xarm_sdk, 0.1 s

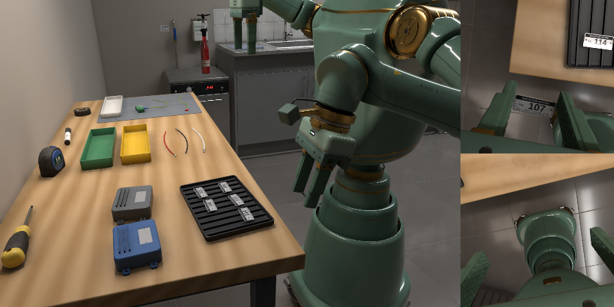R 411 -10 1139, 0 0 -100, 0 -100 0, 110. L 435 425 942, 28 0 -96, -7 -100 -2, 44. Camera 682 895 1247, -22 -89 -40, -97 25 -3
right.set_servo_cartesian([411.3, -9.9, 1139.0, 179.9, 0.0, 0.0])
right.set_gripper_position(850)
left.set_servo_cartesian([434.7, 424.8, 942.3, -178.7, -16.0, -4.5])
left.set_gripper_position(342)

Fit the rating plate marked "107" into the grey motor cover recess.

right.set_servo_cartesian([411.8, -10.0, 1138.7, 180.0, 0.1, 0.0])
left.set_servo_cartesian([485.0, 399.7, 934.5, -178.6, -17.0, -5.4])
left.set_gripper_position(322)
